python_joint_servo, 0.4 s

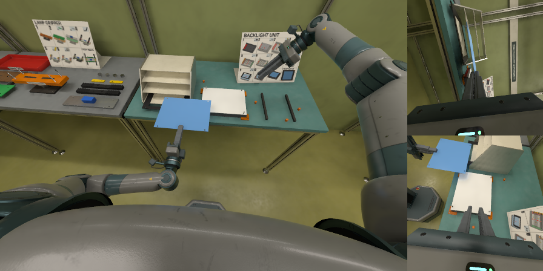R joints 85 28 -80 41 -64 85 -80, 802 -227 209, 0 59 -81, 100 0 0, 20. L joints 17 40 -78 128 -66 -80 -2, 509 160 84, 100 0 -1, 1 -1 100, 1. Torso joints 777. Base. Head 6 57. Camera 125 7 638, 54 5 -84, 10 -100 0
right.servo_j([1.486, 0.495, -1.391, 0.708, -1.110, 1.477, -1.389])
right.gripper.move(0.020)
left.servo_j([0.291, 0.697, -1.358, 2.226, -1.144, -1.403, -0.028])
left.gripper.move(0.001)
torso.move(0.777)
base.move(0.000, 0.000, 0.000)
head.move(0.099, 0.999)

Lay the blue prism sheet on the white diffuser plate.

right.servo_j([1.486, 0.496, -1.391, 0.709, -1.110, 1.476, -1.389])
left.servo_j([0.312, 0.389, -1.396, 2.098, -1.174, -1.468, -0.192])
left.gripper.move(0.000)
head.move(0.097, 0.997)
